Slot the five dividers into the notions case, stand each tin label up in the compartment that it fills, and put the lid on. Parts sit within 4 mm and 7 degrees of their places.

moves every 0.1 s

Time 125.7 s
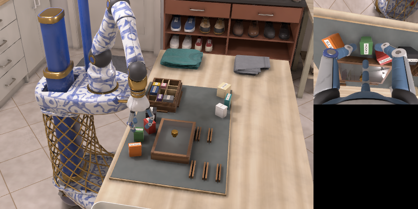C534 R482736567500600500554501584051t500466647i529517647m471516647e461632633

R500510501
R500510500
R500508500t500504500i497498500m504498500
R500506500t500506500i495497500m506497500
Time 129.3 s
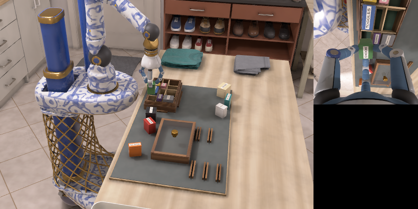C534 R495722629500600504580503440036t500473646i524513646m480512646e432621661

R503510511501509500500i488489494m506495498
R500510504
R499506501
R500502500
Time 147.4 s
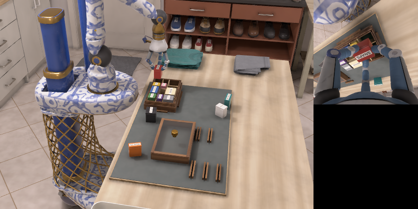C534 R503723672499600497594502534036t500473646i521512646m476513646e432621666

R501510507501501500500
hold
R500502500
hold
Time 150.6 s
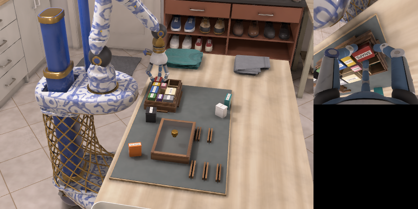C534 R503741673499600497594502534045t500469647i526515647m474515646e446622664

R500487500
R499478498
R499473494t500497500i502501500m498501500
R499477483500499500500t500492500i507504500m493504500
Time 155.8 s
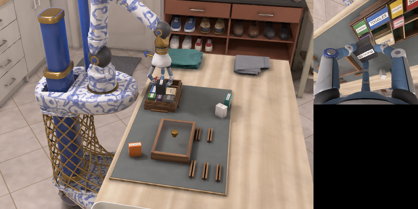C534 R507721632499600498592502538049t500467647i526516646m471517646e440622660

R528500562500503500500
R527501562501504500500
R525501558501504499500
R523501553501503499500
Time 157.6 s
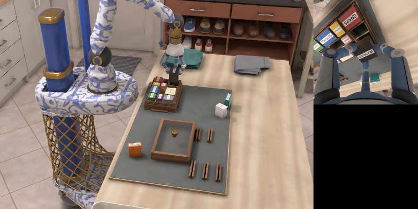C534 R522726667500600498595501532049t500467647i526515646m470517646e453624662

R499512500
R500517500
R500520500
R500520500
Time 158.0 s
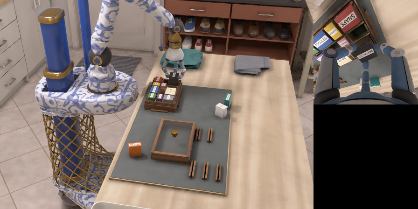C534 R522733667499600498595501532049t500467647i526515646m471517646e456625662

R499518500
R500514500i495495498
R500511500t500508498i496497499m508492497
R500506500t500503499i499499499m503497499
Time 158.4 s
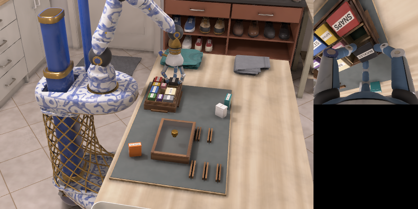C534 R522740667499600498595501532049t500467647i527515646m471517646e460626662

R500503500t500499500i501500500m499500500
R500501500t500499500i501501500m499501500
Rt500498500i502501500m498501500
Rt500498500i502501500m498501500
Ri502501500
hold
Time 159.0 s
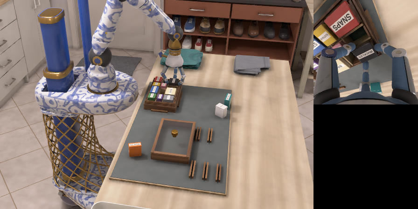C534 R522741667500600498595501532055t500463647i529516646m468518646e461626662

Ri502501500m501499500
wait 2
R500493500i502502501
R500485500
R498476497i502502500
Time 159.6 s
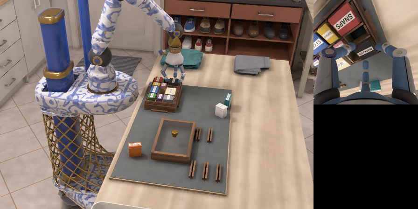C534 R522737667500600498595501532056t500463647i530518647m469518646e459625662

R497472492t500503500i498499500m502499500
R493478482t500506500i496497500m504498500
R490488470500501500500m504498500
R484495456500502500500t500506500i496497500m504498500
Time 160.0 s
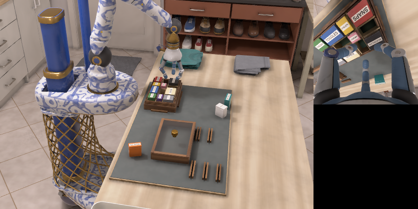C534 R519729658500600498595501531047t500469647i527515647m472516646e451623661

R480498446500502500500t500505500i496498500m504498500
R478500440500502501500m504498500
R477501438500503501500t500504499i495497499m504498499
R477500436500503500500t500501500i499499500m501499500
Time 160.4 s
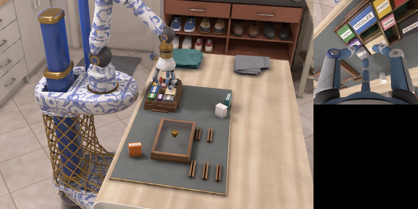C534 R510729633500600499596500528037t500474646i523513646m477514646e447622658

R477500436499502500500
R477500437499502500500
R477500437499503501500
R476500436499503501500
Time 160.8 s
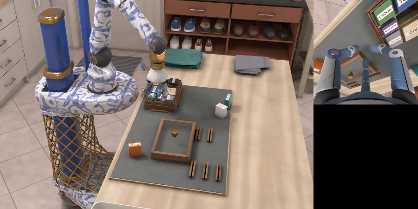C534 R500729606500600500597500525038t500473647i523513647m476514646e448623653

R477501437499502500500
R477501437499502500500
R477500436499503500500
R477500436
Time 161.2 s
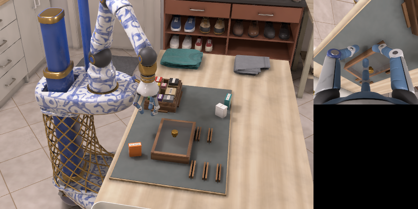C534 R491729580500600500598500521038t500473647i523513647m476514646e453626642

R477500437500502500500
R477501437500503500500
R477501438499503500500
R480501445
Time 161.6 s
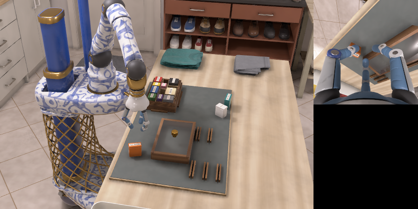C534 R481729554500600501598500518038t500473647i523513647m476514646e457634626

R484503455499501500500
R489509469
R494514481499501500500
R498515492
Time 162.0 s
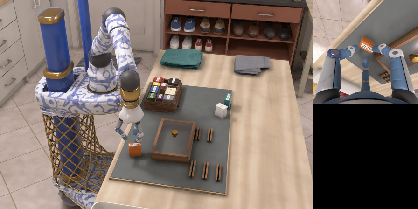C534 R477733542500600501599500517038t500473647i523513647m476514646e458641615

R500513498
R500506500
hold
R500500500
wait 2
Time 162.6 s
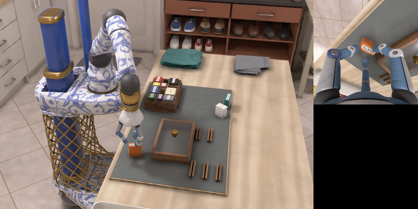C534 R477735542500600500599500517038t500473647i523513647m476514646e458642614

hold
R500502500
R500505501500501500500
R500509501
R499511500
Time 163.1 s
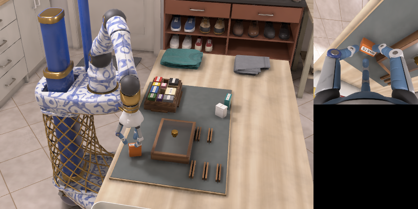C534 R477737542500600500599500516038t500473647i523513647m476514646e459642614

R499511500
R500508500t500503500i497499500m502499500
R500505500t500506500i496498500m504498500
R500503500i496498500
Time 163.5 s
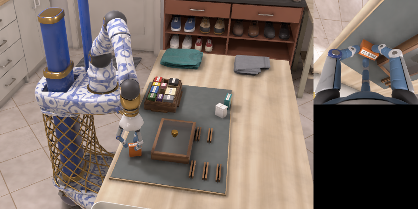C534 R477741542500600500599500516033t500476647i521512647m478513646e459643613

R500502500t500506500i496498500m504498500
Rt500501500i495497500m504498500
Ri499500500m504498500
Rt500504498i496498498m503498498
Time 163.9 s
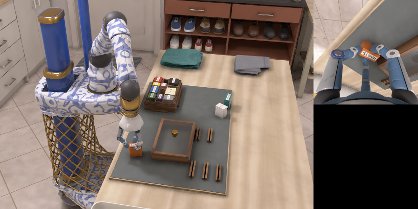C534 R477742542500600500599500516028t500479647i519511647m481511647e459643612

Rt500509497i491496496m507496497
Rt500510496i488494494m510495495
Rt500507498i491495496m508496497
Rt500505498i491495496m508496496
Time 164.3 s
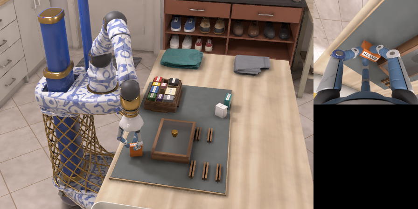C534 R477742542500600500599500516024t500483646i518510646m481510646e459643612

hold
Ri491496496
R500498500
R500493500
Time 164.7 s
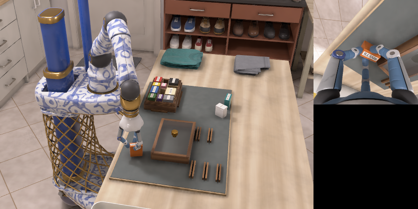C534 R477742542500600500599500516023t500483646i518510646m481510646e459643613

R500485501m508498497
R501471505500498500500
R503460511500497500500
R507460523500493500500
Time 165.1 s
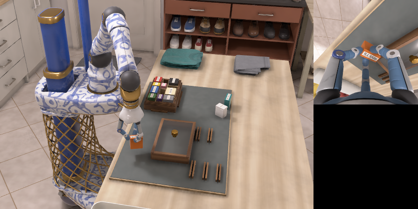C534 R478731544500600500598500518023t500483646i518510646m482510646e457639617

R511467536501489500500i489496495m510497496
R515480549501486500500t500506497i488495494m511496495
R517490558501483500500t500507497i486494494m512496495
R518497563501482500500
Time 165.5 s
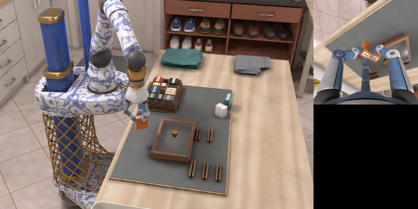C534 R483721563501600500593499537023t500483646i518510646m482510646e453629633

R518499564501481500500i487495494m513496495
R519500565501481500500
R519500566501481500500
R519500566501480500500
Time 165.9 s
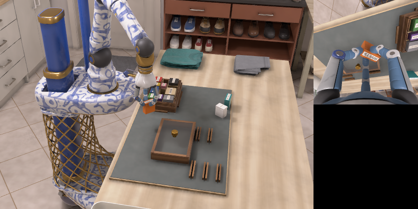C534 R491721591501600500580500561023t500484646i518510646m482510646e446623649

R518500565501480500500
R519500566501481500500
R519500565502481499500
R519500565502481499500
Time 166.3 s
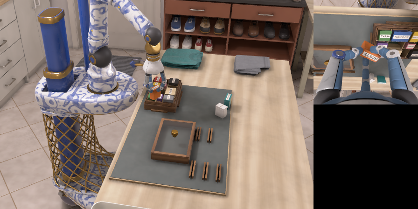C534 R497721615501600500562500578023t500484646i518510646m482510646e438621659

R519500565502481500500i486495493m513496494
R519500566501481500500
R519500564501481499500
R517500561502482499500
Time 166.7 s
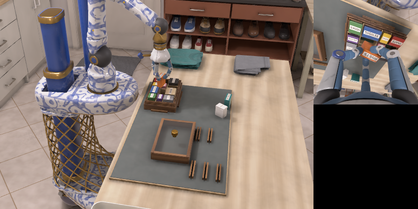C534 R505721645501600500535500594023t500484646i518510646m482510646e435621664

R516501556502484500500
R513505544501487500500
R509508532501491499500
R505510517502495499500
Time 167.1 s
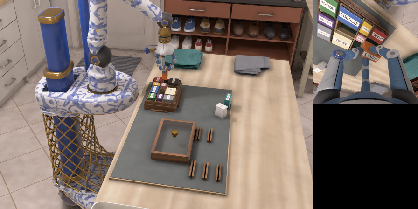C534 R510722662501600500518499598023t500484646i518510646m482510646e438621664

R502510507t500505498i486496494m514496494
R501507502t500503499i488497495m512497495
Rt500501499i490498496m510498496
Ri489497496
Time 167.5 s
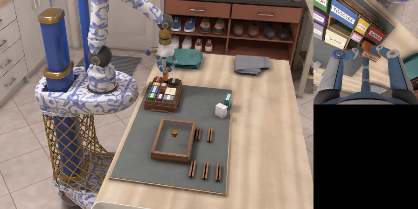C534 R511726666501600502515498599023t500483646i518510646m482510646e441622664

Rt500502499i488497495
hold
hold
hold
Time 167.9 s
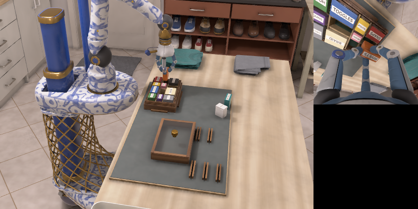C534 R511726666502600502515498599023t500483646i518510646m482511646e440622664

R500502499
R500505498
R500509499501501500500
R500512500
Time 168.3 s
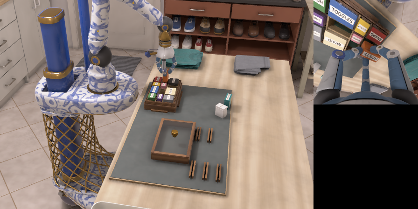C534 R511729665501600503516497599023t500483646i518510646m482511646e442622663

R500516500500500500500
R500519500t500502500
R500517500
R500513500i490497496m509498497
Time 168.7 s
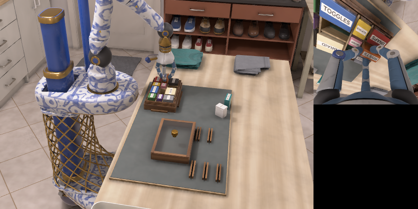C534 R511735665501600503516497599023t500483646i518510646m482511646e447622662

R499508500t500501499i497499499m503499499
R500504500t500499499i501500500m499500500
R500501500i501501500m499501500
Rt500498500i501501500m499501500
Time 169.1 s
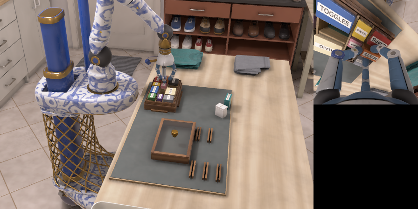C534 R511738665501600503516497599026t500482646i519511646m480511646e448623661

Rt500497500i502502500m499501500
hold
Ri501501500
Rt500497501m501500500
Rm501500500
hold
R500499500
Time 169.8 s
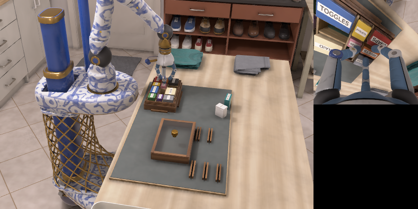C534 R511737665501600503516497599031t500478646i521512646m480512646e448623661

R500494500
R501487499500501500500t500497500i502501500m498501500
R508481496500504500500t500497500m497501500
R517479493500508500500t500497500
